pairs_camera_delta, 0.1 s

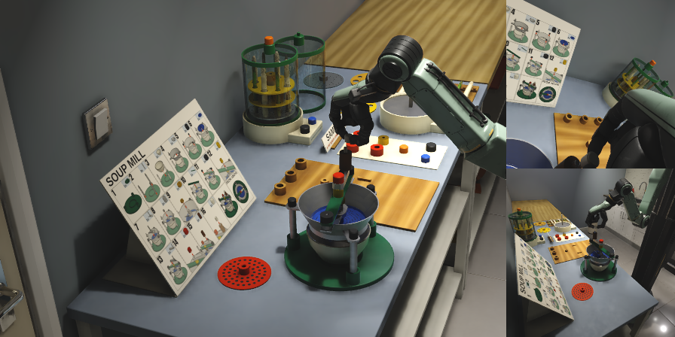R 210 -61 1713, 2 87 50, -50 -42 76, 5, tips 23 38 128, 25 70 131, 8 54 76, -14 51 67. Base. Camera 1059, -6 -87 -49

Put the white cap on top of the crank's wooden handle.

position x=-1 y=+1 z=+0 rotation rx=-0.3 ry=-0.3 rz=+0.0 grip=-5 thumb thumb_x=+0 thumb_y=+3 thumb_z=-1 index index_x=+1 index_y=-4 index_z=-2 middle middle_x=+0 middle_y=+0 middle_z=+0 ring ring_x=+0 ring_y=+0 ring_z=+0 | base forward=+0 left=+0 turn_left=+0.0
